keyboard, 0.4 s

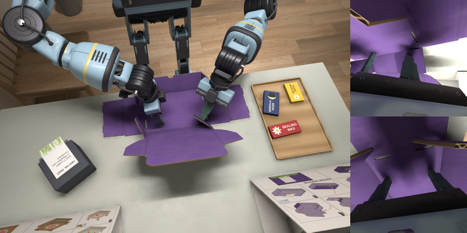R -70 768 384, 19 98 3, -15 0 99, 90. L 87 736 344, -32 81 -49, 84 1 -54, 0. Base. Camera 784, -1 91 42, 100 2 0

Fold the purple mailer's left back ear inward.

R> x1 L> a1 f1 s1
